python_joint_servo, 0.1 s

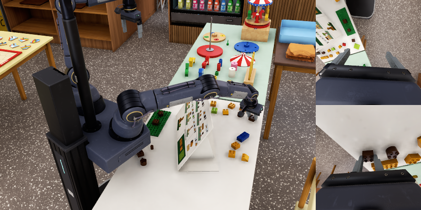R joints 29 75 11 36 -21 41 -24, 708 -444 23, 41 3 -91, -6 100 0, 31. L joints -20 13 4 82 -19 94 24, 415 161 457, 0 0 -100, 0 100 0, 110. Torso joints 550. Base. Camera -621 -1061 1118, 57 58 -58, 69 -72 -5
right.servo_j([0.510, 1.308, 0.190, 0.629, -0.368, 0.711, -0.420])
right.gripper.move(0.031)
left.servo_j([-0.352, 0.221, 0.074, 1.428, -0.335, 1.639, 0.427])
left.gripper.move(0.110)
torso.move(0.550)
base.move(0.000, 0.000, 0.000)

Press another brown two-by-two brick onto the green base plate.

right.servo_j([0.510, 1.306, 0.190, 0.630, -0.368, 0.712, -0.419])
right.gripper.move(0.021)
left.servo_j([-0.352, 0.221, 0.074, 1.427, -0.335, 1.640, 0.427])
